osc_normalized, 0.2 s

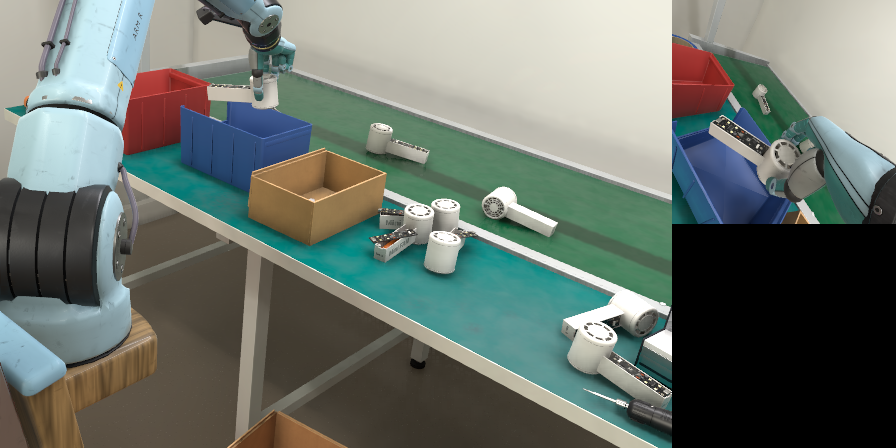R 958 358 195, 18 10 -98, 86 47 21, 48, tips 16 14 124, 24 77 125, 6 76 125, -10 43 56, -22 42 51. Camera -132 -685 628, 72 54 -43, 64 -76 11

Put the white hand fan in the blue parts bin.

[-0.007, 0.018, -0.213, 0.000, 0.000, 0.000, 0.31, 0.000, 0.000, 0.000, 0.000, 0.000, 0.000, 0.000, 0.000, 0.000, 0.000, 0.000, 0.000, 0.000, 0.000, 0.000]
